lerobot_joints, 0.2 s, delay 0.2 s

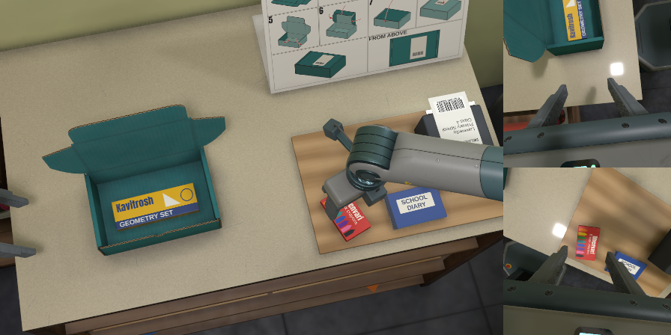R joints 122 45 -126 114 -75 71 42, 548 -265 108, 0 0 -100, 30 -95 0, 78. L joints 107 56 -107 93 -65 75 -56, 626 324 129, 1 -34 -94, -100 -2 0, 83. Torso joints 584. Base. Camera 255 -6 1324, 31 -7 -95, -22 -97 0
{"right_j1.pos": 121.5, "right_j2.pos": 45.2, "right_j3.pos": -125.6, "right_j4.pos": 114.2, "right_j5.pos": -74.5, "right_j6.pos": 71.0, "right_j7.pos": 41.8, "right_grip.pos": 61, "left_j1.pos": 106.9, "left_j2.pos": 56.3, "left_j3.pos": -106.6, "left_j4.pos": 93.0, "left_j5.pos": -64.7, "left_j6.pos": 75.4, "left_j7.pos": -56.4, "left_grip.pos": 65, "t1.pos": 583.7, "forward.pos": 0.0, "left.pos": 0.0, "turn_left.pos": 0.0}

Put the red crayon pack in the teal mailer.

{"right_j1.pos": 114.1, "right_j2.pos": 45.9, "right_j3.pos": -124.3, "right_j4.pos": 114.9, "right_j5.pos": -81.4, "right_j6.pos": 68.7, "right_j7.pos": 44.1, "right_grip.pos": 61, "left_j1.pos": 106.9, "left_j2.pos": 56.3, "left_j3.pos": -106.6, "left_j4.pos": 93.0, "left_j5.pos": -64.7, "left_j6.pos": 75.3, "left_j7.pos": -56.5, "left_grip.pos": 65, "t1.pos": 584.3, "forward.pos": 0.1, "left.pos": -0.1, "turn_left.pos": 0.0}
